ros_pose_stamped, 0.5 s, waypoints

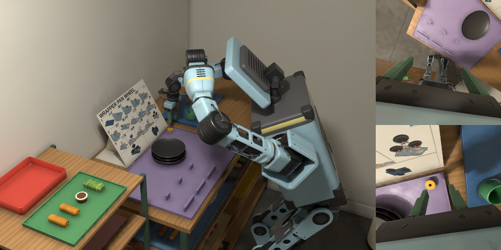R 585 -400 901, 4 -1 -100, -35 -94 0, 47. L 425 76 1266, 0 0 -100, 0 -100 0, 110. Base. Camera 286 1674 2193, 9 -84 -54, -99 -10 0
right_pose: {position: {x: 0.5854, y: -0.4005, z: 0.9012}, orientation: {x: 0.984, y: -0.178, z: 0.019, w: 0.002}}
right_gripper: {position: 0.0466}
left_pose: {position: {x: 0.4255, y: 0.0764, z: 1.2662}, orientation: {x: 1.000, y: 0.000, z: 0.002, w: 0.001}}
left_gripper: {position: 0.1100}
base: {forward: 0.0000, left: 0.0000, turn_left: 0.000}

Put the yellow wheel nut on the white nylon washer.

right_pose: {position: {x: 0.5938, y: -0.3772, z: 0.8736}, orientation: {x: 0.984, y: -0.178, z: -0.002, w: -0.002}}
left_pose: {position: {x: 0.4249, y: 0.0764, z: 1.2660}, orientation: {x: 1.000, y: 0.000, z: 0.002, w: 0.001}}
